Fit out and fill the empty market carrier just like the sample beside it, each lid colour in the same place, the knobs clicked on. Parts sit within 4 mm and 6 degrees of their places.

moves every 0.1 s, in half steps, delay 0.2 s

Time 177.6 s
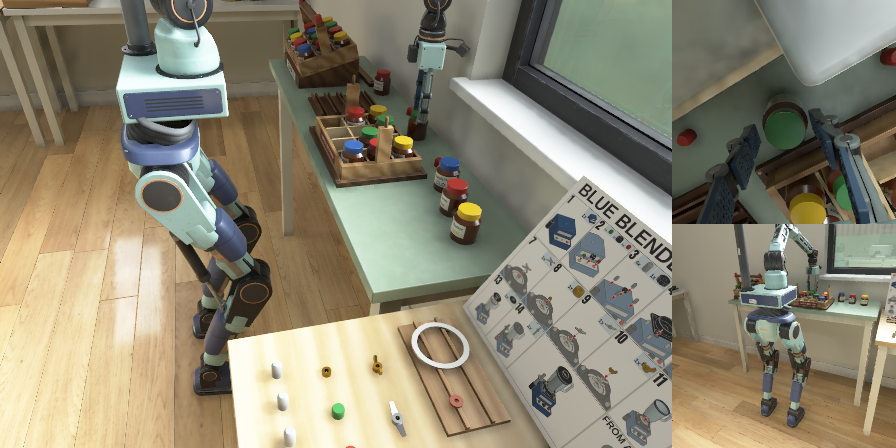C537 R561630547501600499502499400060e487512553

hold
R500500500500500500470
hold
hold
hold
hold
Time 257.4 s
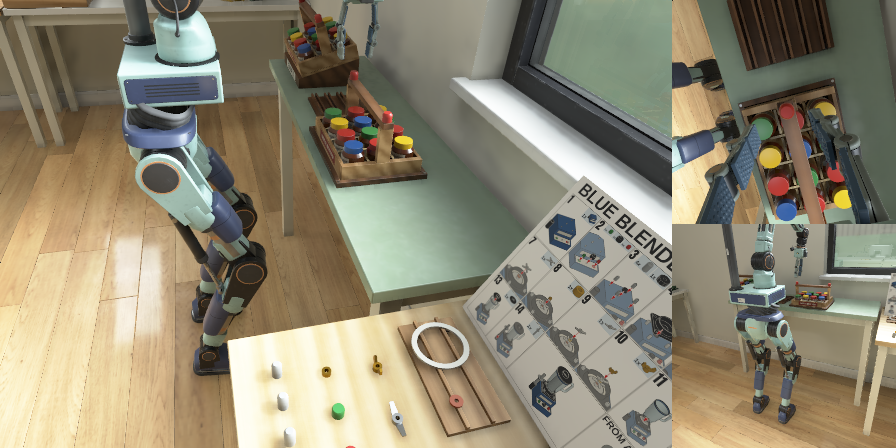C537 R515586543497599514596499527060e441473534

R481478401
R483490413
R488496432
R492500456
R495502474
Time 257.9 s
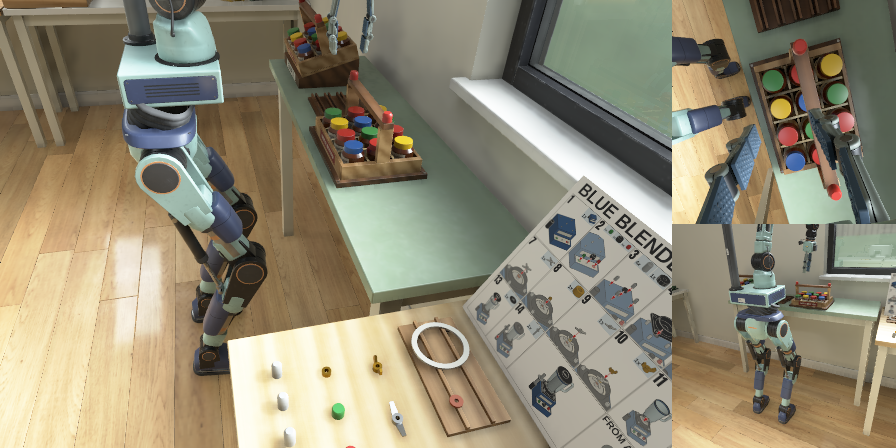C537 R510581520496599514596500527060e436472529

R498502490
hold
R500500500
hold
hold
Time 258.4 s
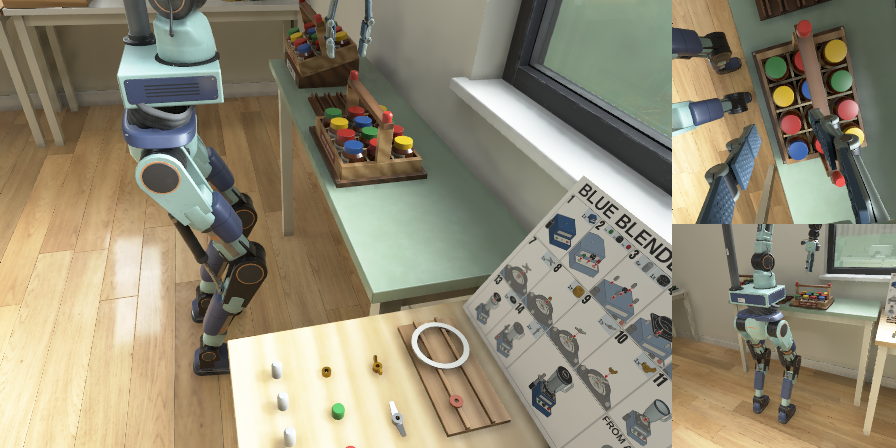C537 R510582518496599514596500527060e437472529

hold
hold
hold
hold
hold
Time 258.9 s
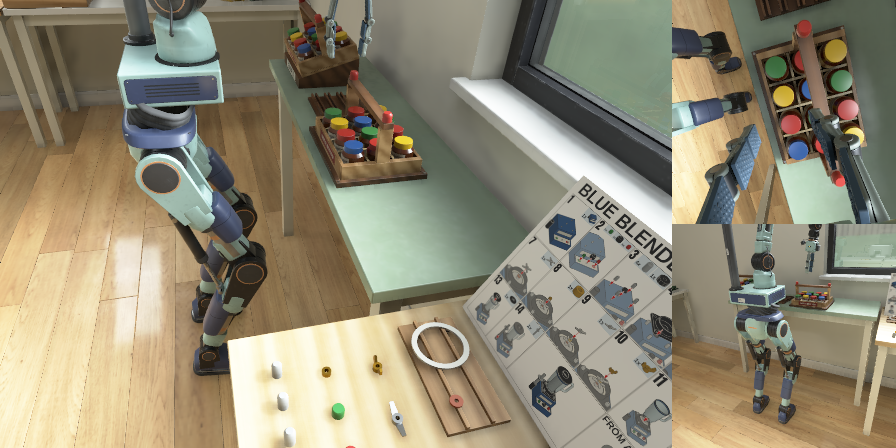C537 R510582518496599514596500527060e437472529

done
